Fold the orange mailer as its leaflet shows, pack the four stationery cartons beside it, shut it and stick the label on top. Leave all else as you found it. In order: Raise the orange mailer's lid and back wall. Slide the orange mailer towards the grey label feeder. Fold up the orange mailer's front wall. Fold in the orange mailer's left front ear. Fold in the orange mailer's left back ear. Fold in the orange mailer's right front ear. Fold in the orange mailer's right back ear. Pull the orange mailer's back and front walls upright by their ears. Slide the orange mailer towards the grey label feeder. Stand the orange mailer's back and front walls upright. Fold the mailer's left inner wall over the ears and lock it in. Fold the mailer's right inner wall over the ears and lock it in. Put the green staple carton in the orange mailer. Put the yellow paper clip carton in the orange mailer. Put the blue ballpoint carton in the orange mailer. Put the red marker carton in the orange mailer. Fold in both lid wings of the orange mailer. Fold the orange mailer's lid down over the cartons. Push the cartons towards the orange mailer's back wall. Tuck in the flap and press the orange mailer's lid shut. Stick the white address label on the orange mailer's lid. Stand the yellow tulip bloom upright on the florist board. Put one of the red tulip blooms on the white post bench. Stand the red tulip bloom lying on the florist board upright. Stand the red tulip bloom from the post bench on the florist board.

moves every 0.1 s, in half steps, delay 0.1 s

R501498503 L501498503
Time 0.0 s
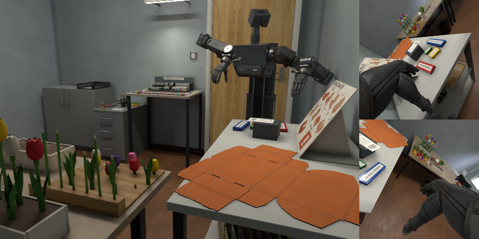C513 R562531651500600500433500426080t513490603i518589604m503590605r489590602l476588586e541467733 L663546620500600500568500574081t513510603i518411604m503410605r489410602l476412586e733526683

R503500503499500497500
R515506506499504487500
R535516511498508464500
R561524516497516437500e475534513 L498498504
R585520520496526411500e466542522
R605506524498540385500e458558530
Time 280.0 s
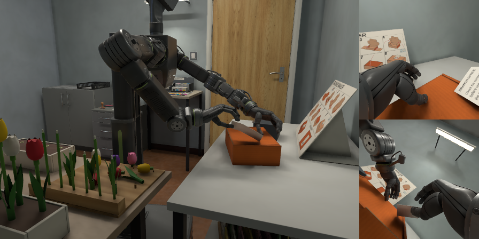C513 R546550473584554495555417510017t514525604i518554605m503555606r490555602l477557592e456490445 L582563487503576435409528529046t509487604i518428605m503428605r490428602l477425592e545528596

R492480479 L456484526491490492500
L451496533489488491500t502501500
Rt499500501 L467512525e485534520
L485518509
L497514503t500499500
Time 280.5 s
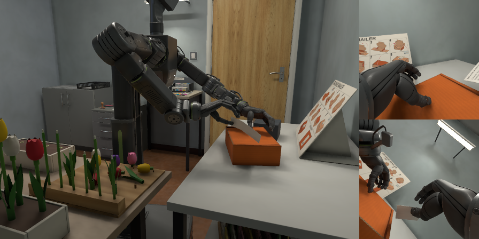C513 R545547467581557483558419507018t513524604i518554605m503555606r490555602l477557592e452487445 L576562490509573432409533523054t512494605i518428605m503428605r490428602l477425592e542535601

L499500502
L499486502
Rt500500499 L482480492501496498500
R498498504 L450482480500494500500
L442498479500494500500
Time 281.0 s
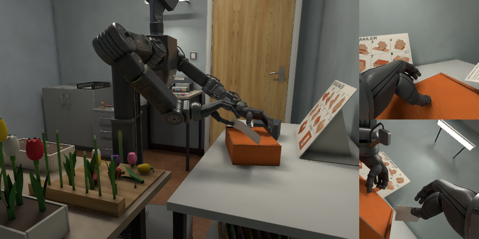C513 R545547467581557483558419507018t512524605i518554605m503555606r490555602l477557592e452487445 L575562490510572432409534522052t513493605i518428605m503428605r490428602l477425592e542535601

L458516486
L482522496e487508490
Le495502496
hold
hold
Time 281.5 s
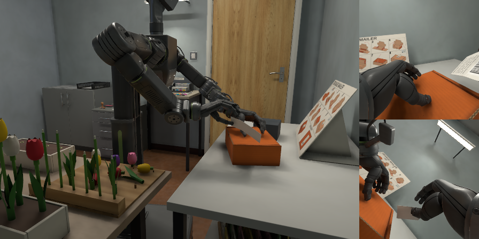C513 R545547467581556483558419507018t512524604i518554605m503555606r490555602l477557592e453487445 L568564487512572432408534520051t514492605i518428605m503428605r490428602l477425592e539537598

hold
Lt497502499
hold
Lt496503499
Rt500500501 Lt496503500
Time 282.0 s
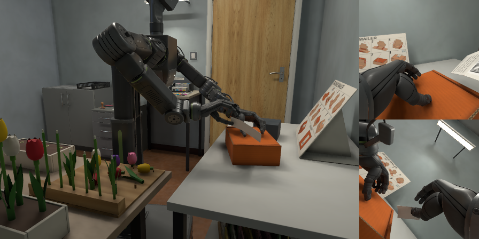C513 R545547467581556483558419507018t512524604i518554605m503555606r490555602l477557592e453487445 L568564487512572432408534520051t515492604i518428605m503428605r490428602l477425592e539537598

hold
Lt495503500
Rt501500500 Lt495503500
hold
Lt495504500
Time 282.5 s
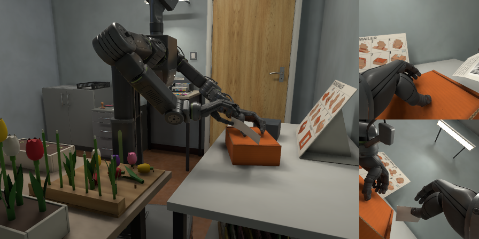C513 R545547467581556483558419507018t512524605i518554605m503555606r490555602l477557592e453487445 L568564487512572432408534520051t514492604i518428605m503428605r490428602l477425592e539537598

Rt500501500 Lt494504500
hold
Rt500501499
Rt500500499
Lt494505500
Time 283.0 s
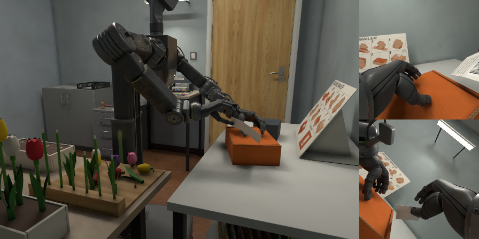C513 R545547467581556483558419507017t513525605i518554605m503555606r490555602l477557592e453487445 L568564487512572432408534520051t514492605i518428605m503428605r490428602l477425592e539537598

Lt493505500
hold
hold
Rt499500500 Lt493506499
hold
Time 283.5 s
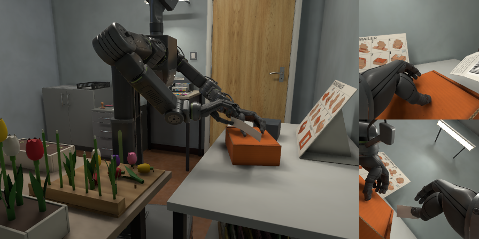C513 R545547467581556483558419507017t513524604i518554605m503555606r490555602l477557592e453487445 L568563487512572432408533520051t513492605i518428605m503428605r490428602l477425592e539537598

Rt499499501
hold
Lt492506498
Lt492507498
Rt500501500
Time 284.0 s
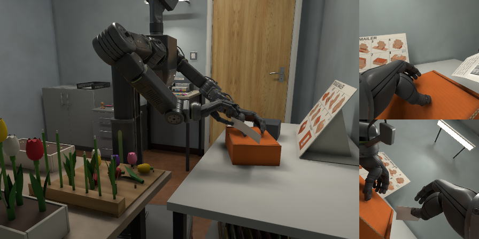C513 R545547467581556483558419507018t512523605i518554605m503555606r490555602l477557592e453487445 L568563487512572432408533519051t513492605i518428605m503428605r490428602l477425592e539537598

hold
hold
hold
hold
Rt501500499 L501490503
